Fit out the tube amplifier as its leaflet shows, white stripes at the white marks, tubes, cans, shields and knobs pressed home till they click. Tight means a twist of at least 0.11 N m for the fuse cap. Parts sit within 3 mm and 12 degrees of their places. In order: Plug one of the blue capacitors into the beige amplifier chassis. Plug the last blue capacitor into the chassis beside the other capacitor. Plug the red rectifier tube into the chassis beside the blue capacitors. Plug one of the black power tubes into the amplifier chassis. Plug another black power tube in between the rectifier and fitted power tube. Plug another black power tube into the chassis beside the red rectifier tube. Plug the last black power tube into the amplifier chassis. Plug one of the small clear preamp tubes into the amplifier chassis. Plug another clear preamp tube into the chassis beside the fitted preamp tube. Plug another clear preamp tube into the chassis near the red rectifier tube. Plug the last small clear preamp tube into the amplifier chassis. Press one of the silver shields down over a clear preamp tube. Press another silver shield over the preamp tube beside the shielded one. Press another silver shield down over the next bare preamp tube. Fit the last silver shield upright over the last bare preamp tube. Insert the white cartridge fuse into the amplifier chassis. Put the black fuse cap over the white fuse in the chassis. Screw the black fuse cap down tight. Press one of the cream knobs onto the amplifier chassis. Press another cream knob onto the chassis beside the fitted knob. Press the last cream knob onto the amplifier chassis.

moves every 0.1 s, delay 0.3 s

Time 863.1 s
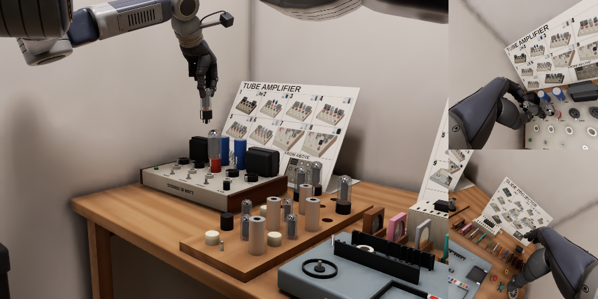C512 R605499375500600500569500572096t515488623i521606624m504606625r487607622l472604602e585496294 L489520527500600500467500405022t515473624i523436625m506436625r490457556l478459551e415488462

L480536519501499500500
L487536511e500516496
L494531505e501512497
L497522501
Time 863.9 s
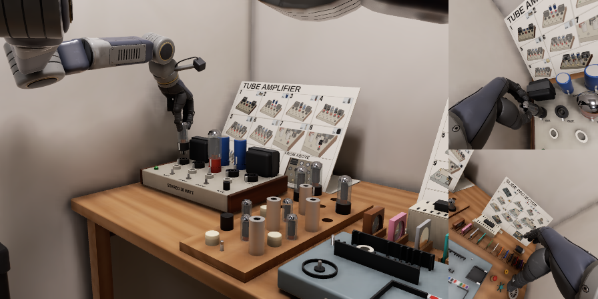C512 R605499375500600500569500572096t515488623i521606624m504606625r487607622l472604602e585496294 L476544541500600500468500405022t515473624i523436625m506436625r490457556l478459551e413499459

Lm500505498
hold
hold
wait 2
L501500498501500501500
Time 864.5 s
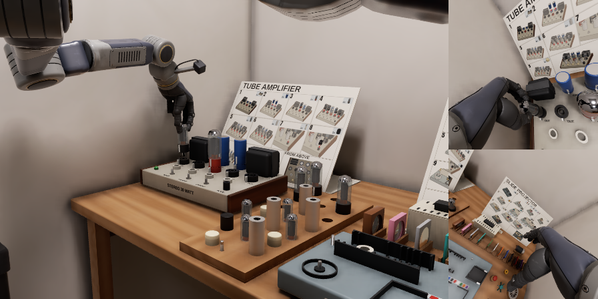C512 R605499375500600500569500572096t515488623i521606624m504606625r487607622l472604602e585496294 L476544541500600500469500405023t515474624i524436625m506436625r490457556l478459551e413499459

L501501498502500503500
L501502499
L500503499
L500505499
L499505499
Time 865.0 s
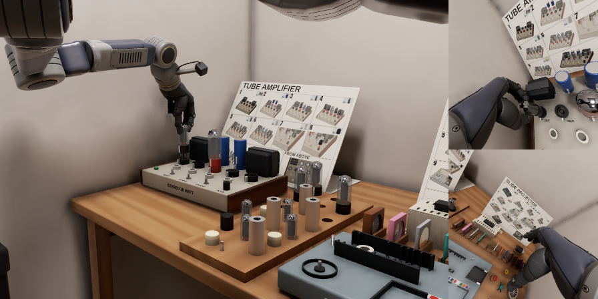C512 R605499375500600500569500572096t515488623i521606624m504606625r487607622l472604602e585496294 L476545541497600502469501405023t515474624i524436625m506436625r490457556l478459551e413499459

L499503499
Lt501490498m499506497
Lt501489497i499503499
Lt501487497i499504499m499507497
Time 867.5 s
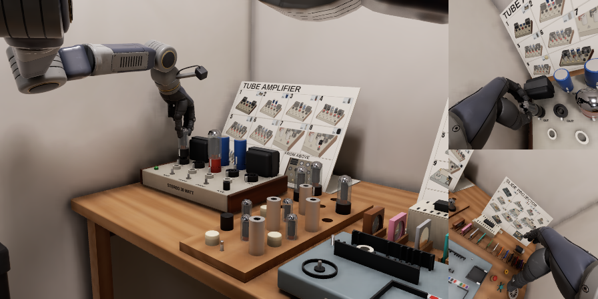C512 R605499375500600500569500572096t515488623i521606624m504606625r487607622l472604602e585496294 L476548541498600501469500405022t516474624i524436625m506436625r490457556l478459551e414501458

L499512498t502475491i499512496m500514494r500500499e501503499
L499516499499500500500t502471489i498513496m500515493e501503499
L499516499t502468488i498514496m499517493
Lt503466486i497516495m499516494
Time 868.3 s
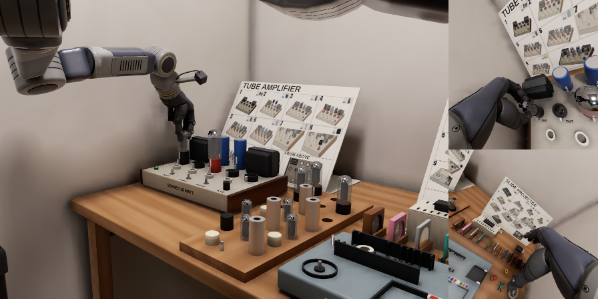C512 R605499375500600500569500573096t515488623i521606624m504606625r487607622l472604602e585496294 L476550541498600502469502405020t515472624i523438625m505437624r490457556l478459551e414502458

L499499499
L499495499
hold
L499495499t503469488i498514495m501515494l500499499
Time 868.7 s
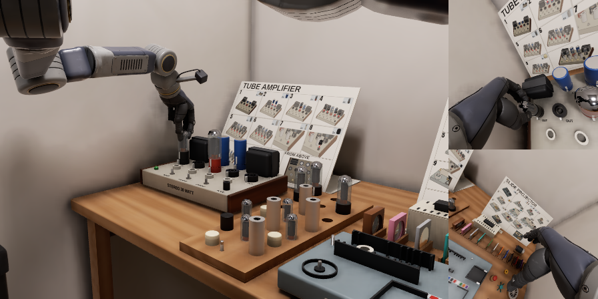C512 R605499375500600500569500572096t515488623i521606624m504606625r487607622l472604602e585496294 L476550541498600501468500405020t515472624i523437625m505437625r490457556l478459551e414501458

Lt503466486i498516494m501516493
hold
Lt502473491i498512496m499513495
Lt500491498i499504499m499504499
Lt500501500i499499500m499499500
L500496498t500502500i500498500m500498500
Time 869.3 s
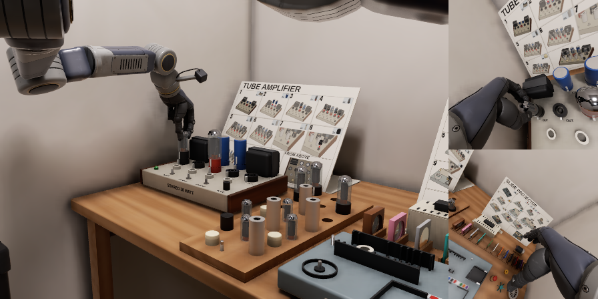C512 R605499375500600500569500572096t515488623i521606624m504606625r487607622l472604602e585496294 L476549541498600501469500405021t516473624i524437625m506437625r490457556l478458550e414501458

Lt500503500i500497500m500497500
Lt500503500i500496500m500496500
Lt499505500i500494500m500493500r500502504l501502503
Lt499503500r500501504l501502506
Lt499501500m500497500r500502507l500502504
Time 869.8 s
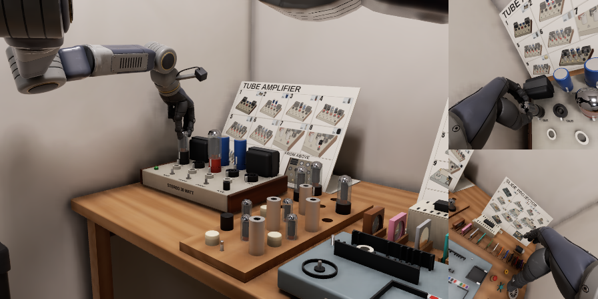C512 R605499375500600500569500572096t515488623i521606624m504606625r487607622l472604602e585496294 L476548541498600501468500405027t516476624i523434626m506434626r490457556l478458550e414501458

Ll501502503
L499498499r500500504l501502503
L499491499500500499500t500499500r500500502
L501483498500500498500t500501500i500498500m500499500r500500502
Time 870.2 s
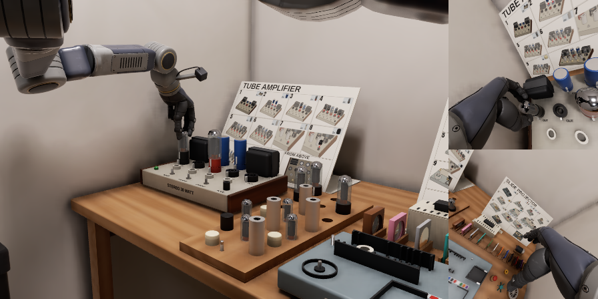C512 R605499375500600500569500573096t515488623i521606624m504606625r487607622l472604602e585496294 L476549541498600501468500405036t515479624i523429626m506428626r490459561l478460555e414501458

L508477492r500500502l500500501
L517474485r500500502e503488505
L528479477499501500500l500499501e507489506
L537488470e511494506
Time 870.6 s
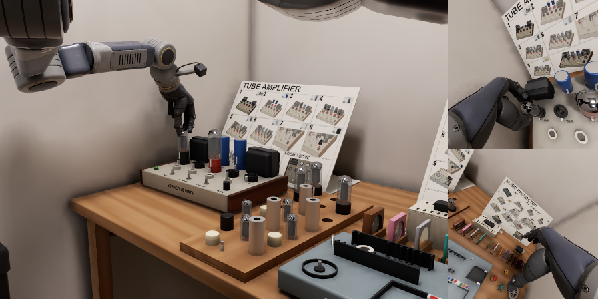C512 R605499375500600500569500572096t515488623i521606624m504606625r487607622l472604602e585496294 L477544540500600501469501405036t515479624i523428626m506428626r490459565l479462558e413499459

L541495467500501500500l500499501e515499506
L542497467e518500506
L542499467500501500500e522500507
L541500467e525500507
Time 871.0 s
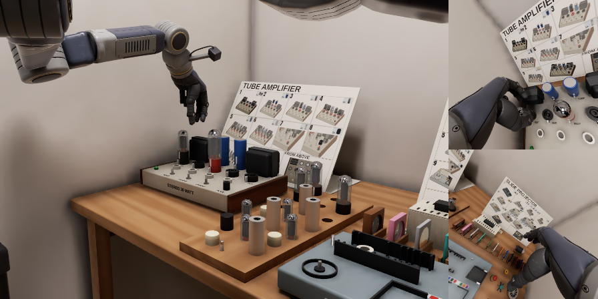C512 R605499375500600500569500572096t515488623i521606624m504606625r487607622l472604602e585496294 L491536529500600500468500405038t515480624i523427626m506427626r490459566l479461559e417496461

L541499467500501500500e528498507
L542499466e530498506
L542499466500502500500e533499505
L541500467e536498504
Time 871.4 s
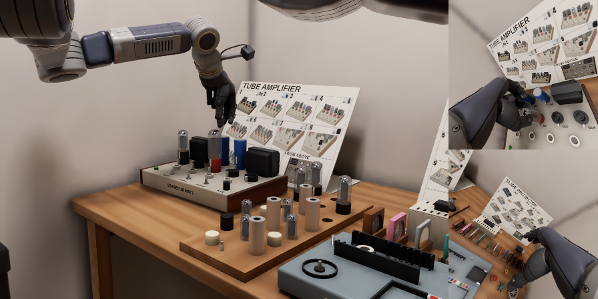C512 R605499375500600500569500572096t515488623i521606624m504606625r487607622l472604602e585496294 L509536515500600501466501406038t515480624i523427626m506427626r490459566l478461560e427496464

L541501467e537498502
L541503467499501500500e538500499
L539510468e538504496
L536517470500501499500e535506494
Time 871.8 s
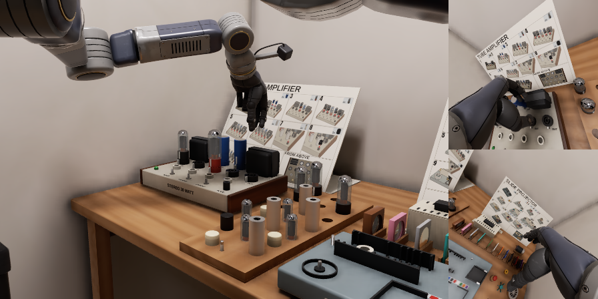C512 R605499375500600500569500572096t515488623i521606624m504606625r487607622l472604602e585496294 L528536500500600501465501406038t515480624i523427626m506427626r490459566l478461560e442495466

L528525477
L518529485
L509525492500501500500
L502518497
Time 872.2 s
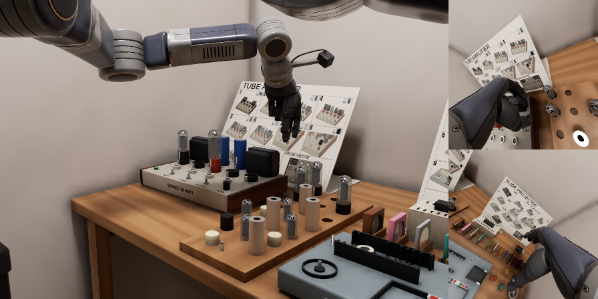C512 R605499375500600500569500572096t515488623i521606624m504606625r487607622l472604602e585496294 L545542486500600500463500407038t515480624i523427626m506427626r490459566l479461560e457498463

L499509499
hold
hold
hold
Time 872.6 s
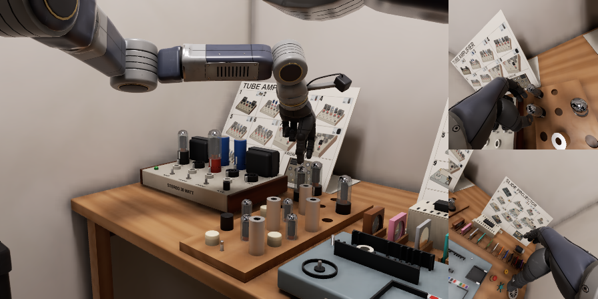C512 R605499375500600500569500572096t515488623i521606624m504606625r487607622l472604602e585496294 L549552483500600500463500407038t515480624i523427626m506427626r490459566l479461560e460502461

hold
L498499501
hold
hold
hold
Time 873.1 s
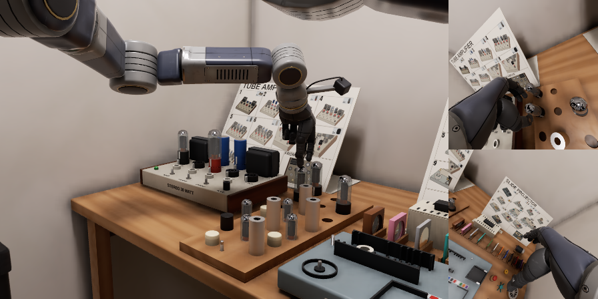C512 R605499375500600500569500572096t515488623i521606624m504606625r487607622l472604602e585496294 L549552483500600500463500407038t515480624i523427626m506427626r490459566l479461560e460502461

L498509501
L497518502e500506498
L498519501e500506498
L498515500
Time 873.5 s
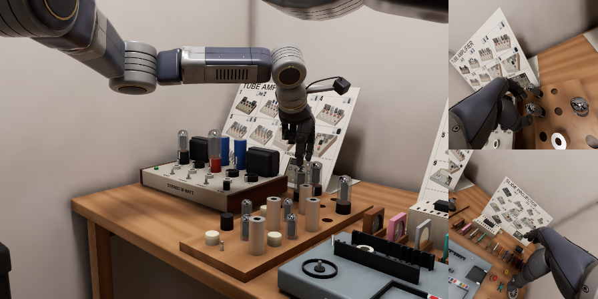C512 R605499375500600500569500572096t515488623i521606624m504606625r487607622l472604602e585496294 L549554484500600500463500407038t515480624i523427626m506427626r490459566l479461560e459503461

L499508499
hold
hold
Lt500495500i500505500m500505500
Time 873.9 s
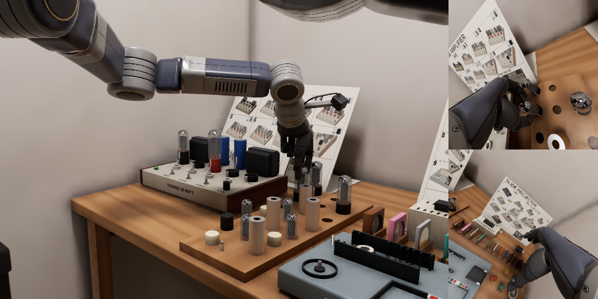C512 R605499375500600500569500573096t515488623i521606624m504606625r487607622l472604602e585496294 L549560484500600500463500407038t515480624i523427626m506427626r490459566l479461560e459505460

Lm500506500
Lt500495500i500506500m500506500
Lt500495500i500506500m500506500
Lt500496500i500506500m500506500
Lt500501500i500506500m500506500
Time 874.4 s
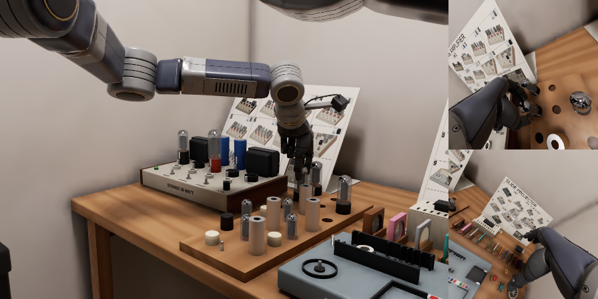C512 R605499375500600500569500572096t515488623i521606624m504606625r487607622l472604602e585496294 L549560484500600500463500407029t515476624i523431626m506432626r490459566l479461560e459505460

Lt500496499i500502499m500502499
Lt501490498i500503499m500503498r500500498l500500499
Lt501484496i499503498m500503497r500500497l501500497
Lt501485496i499505498m500505497
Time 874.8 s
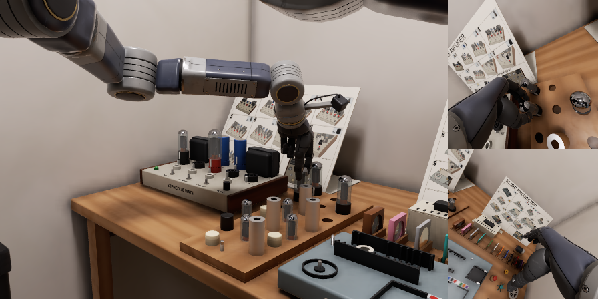C512 R605499375500600500569500572096t515488623i521606624m504606625r487607622l472604602e585496294 L549560484500600500463500407024t515476625i524436626m506437626r490459566l479461560e459505460

Lt501485496i499507498m500507497r500500497
Lt501487497i499508498r500500497l501500498
L499497500l501500498
L499491500r500500497l500500498
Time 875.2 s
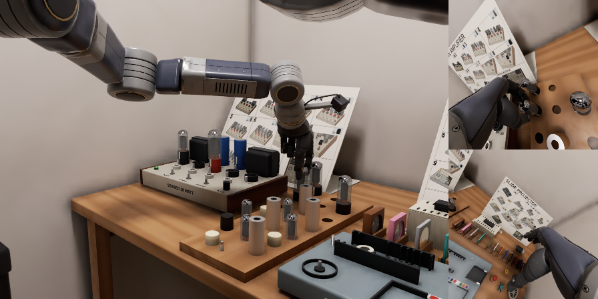C512 R605499375500600500569500572096t515488623i521606624m504606625r487607622l472604602e585496294 L549561484500600500463500407022t515472624i524435625m506436625r490460564l479461557e459505460

L499484500m500507498l500500498
L498472500
L498461499r500499497l500499498e502481506
L498453499e503476507
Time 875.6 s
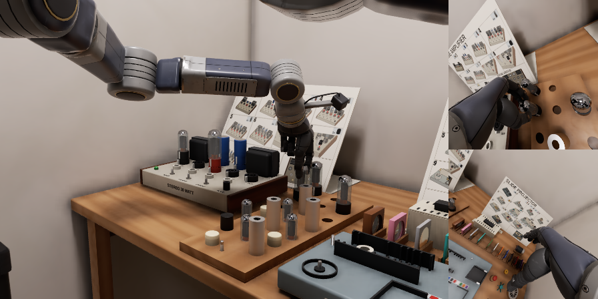C512 R605499375500600500569500572096t515488623i521606624m504606625r487607622l472604602e585496294 L549558484500600500463500407022t515473624i524436625m506436625r490460560l479461555e459504461

L497449501e502476506
L492448505500502500500r500499498l500499499e497477506
L484451511500504500500e488478507
L474459518500506500500e476481508
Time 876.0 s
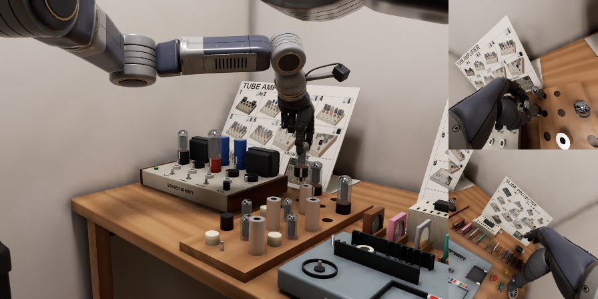C512 R605499375500600500569500572096t515488623i521606624m504606625r487607622l472604602e585496294 L548540484500600500463500407022t515473624i524436625m506436625r490459558l479460552e459495464

L466467524500508500500t502486496r499499499l500499499
L461476528499510500500
L458484530499511500500
L457492531500511500500e460503498
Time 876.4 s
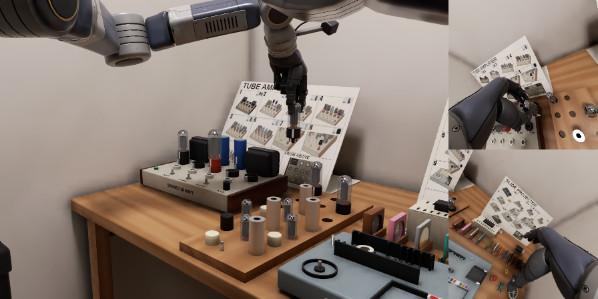C512 R605500375500600500569500573096t515488623i521606624m504606625r487607622l472604602e586496294 L540521490500600501456501410022t515473624i524436625m506436625r490458556l478459552e449487467

L456496531500511500500e463503496
L456498531500511500500e466505494
L456500531500511500500e471507493
L456502531500511500500e476507493
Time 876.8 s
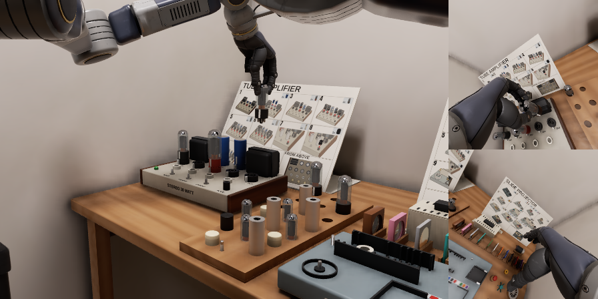C512 R605499375500600500569500572096t515488623i521606624m504606625r487607622l472604602e585496294 L522515504500600500442500419022t515473624i524435625m506436625r490457556l478458551e431488466

L457506530500511500500e481509493
L459513529501510500500e485511493
L462522526501509500500e489512494
L471533520500506500500e494516494
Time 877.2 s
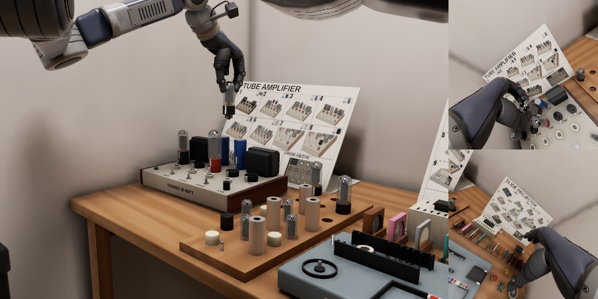C512 R605499375500600500569500572096t515488623i521606624m504606625r487607622l472604602e585496294 L503515519500600500429500430022t516473624i524435625m506436625r490457556l478458551e419491463

L482542512500504500500e498520494
L492543505
L497539501
L499529499
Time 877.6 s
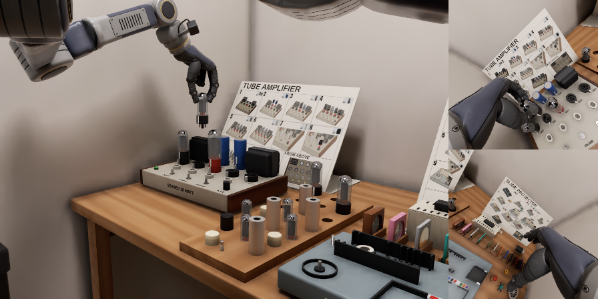C512 R605499375500600500569500572096t515488623i521606624m504606625r487607622l472604602e585496294 L489527529500600500421500438022t516473624i524435625m506436625r490457556l478458551e415498460

L499518498
L499508498
hold
hold
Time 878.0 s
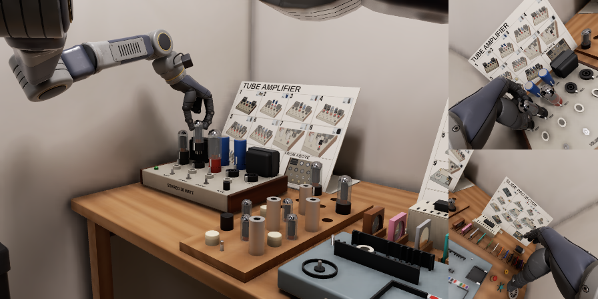C512 R605499375500600500569500572096t515488623i521606624m504606625r487607622l472604602e585496294 L487543530500600500421500439022t516473624i524435625m506436625r490457556l478458551e416505458

hold
hold
L501499499
hold
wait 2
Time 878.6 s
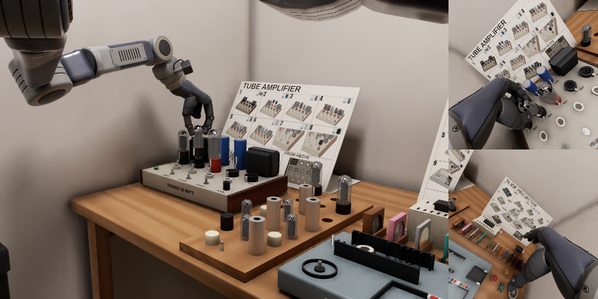C512 R605499375500600500569500572096t515488623i521606624m504606625r487607622l472604602e585496294 L487544530500600500421500439022t516473624i524435625m506436625r490457556l478458551e416506457

L499499499501501499500
L498500499
L498502498
L499503498
L500505499
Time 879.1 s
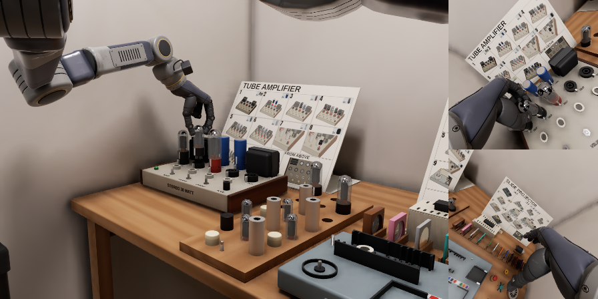C512 R605499375500600500569500572096t515488623i521606624m504606625r487607622l472604602e585496294 L487545530501600501420501440022t516473624i524435625m506436625r490457556l478458551e416506457

L500506499
L500504499
hold
hold
